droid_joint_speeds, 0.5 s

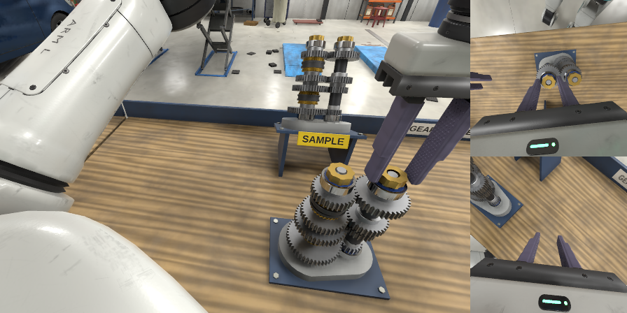R joints 96 42 -86 77 -74 76 -31, 593 -173 145, 19 41 -89, 91 -41 0, 46. L joints 119 14 -94 81 -62 98 -77, 446 33 241, 0 0 -100, -58 81 1, 43. Torso joints 318. Base. Head 40 40. Camera 135 55 457, 58 49 -64, 65 -76 0

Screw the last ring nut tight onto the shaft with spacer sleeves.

[0.00, 0.00, 0.00, 0.00, 0.00, 0.00, 0.00, 0.64, 0.21, -0.02, -0.29, 0.01, 0.22, -0.18, 1.94, 0.66, -0.001, 0.000, 0.000, 0.000, 0.00, 0.00]
